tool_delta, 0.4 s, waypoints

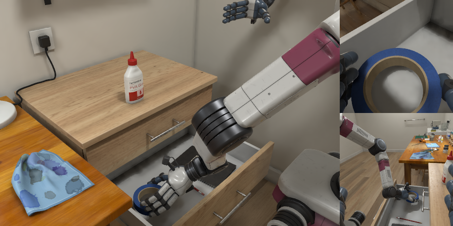R 270 270 1101, -48 9 -87, -88 -1 48, 126, tips 0 -75 145, 23 74 147, 0 74 147, -23 74 147. L -61 730 698, -83 55 -9, -1 15 99, 103, tips 0 62 145, 23 -57 147, 0 -58 147, -23 -60 146. Camera 800, 0 52 86, 100 0 0

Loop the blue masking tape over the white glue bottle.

R500500500 L542503472500500500484t500495501m500502500r500505501
